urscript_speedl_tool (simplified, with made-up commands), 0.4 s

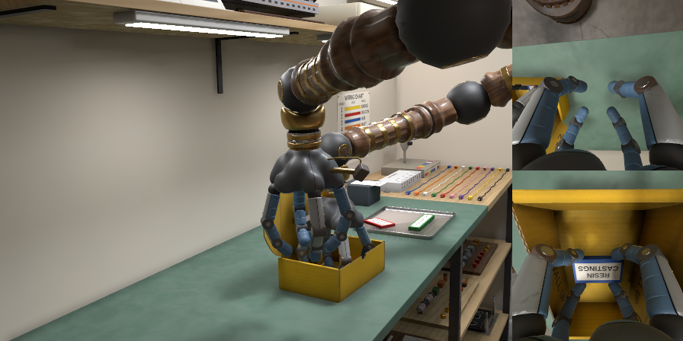R 167 449 1222, 0 100 0, -15 0 99, 76, tips 0 -48 178, 48 -1 178, -1 48 178, -49 1 178. L 86 304 971, 3 100 4, 14 4 -99, 60, tips 0 40 179, 40 0 179, 0 -40 179, -40 0 179. Base. Camera 472, -1 17 99, 100 3 0

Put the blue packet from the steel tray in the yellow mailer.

right: speedl(in_tool([0.000, 0.000, 0.000, 0.00, 0.00, 0.00]), a=5)
right: rq_move(147)
right: set_thumb([0.000, -0.032, 0.007])
right: set_index([0.037, -0.020, 0.009])
right: set_middle([-0.022, 0.038, 0.011])
right: set_ring([-0.040, 0.023, 0.011])
left: speedl(in_tool([0.000, 0.000, 0.000, 0.00, 0.00, 0.00]), a=5)
left: rq_move(176)
left: set_thumb([0.000, 0.000, 0.000])
left: set_index([0.000, 0.000, 0.000])
left: set_middle([0.000, 0.000, 0.000])
left: set_ring([0.000, 0.000, 0.000])
set_base([0.000, 0.000, 0.000])
